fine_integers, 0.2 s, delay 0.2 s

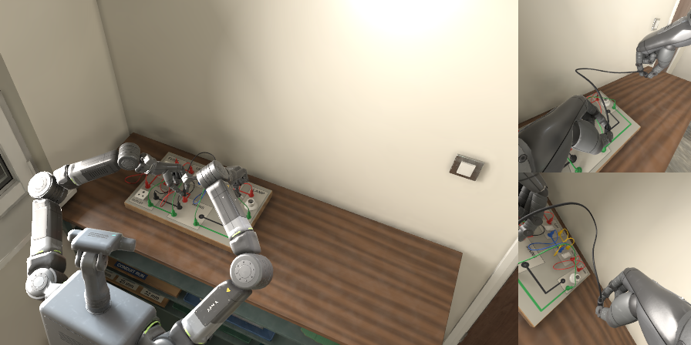R 590 -152 1137, 11 -29 -95, 96 27 3, 2, tips 14 34 125, 18 56 126, 7 46 63, -11 43 56, -22 42 51. L 543 35 1087, -21 -57 -79, -94 34 0, 0, tips 16 -37 124, 16 -59 125, 7 -45 63, -10 -43 56, -22 -42 51. Base. Camera -317 -672 2364, 61 29 -74, 45 -89 2
58961,-15242,113683,17381,22832,-2376,200,1447,3375,12460,1797,5596,12606,678,4555,6270,-1058,4273,5575,-2214,4213,5101,54293,3481,108662,14742,-20948,4982,0,1583,-3704,12368,1582,-5852,12473,665,-4479,6281,-1005,-4330,5558,-2200,-4184,5058,0,0,0

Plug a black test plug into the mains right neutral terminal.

60272,-14428,113057,19164,22194,-1942,0,1754,4878,11977,1816,4239,12128,677,4556,6260,-1078,4295,5532,-2171,4216,5117,55162,3984,108454,14542,-21042,4924,0,1848,-6199,11272,2069,-3389,11340,660,-4483,6275,-1035,-4271,5565,-2146,-4141,5108,0,0,0
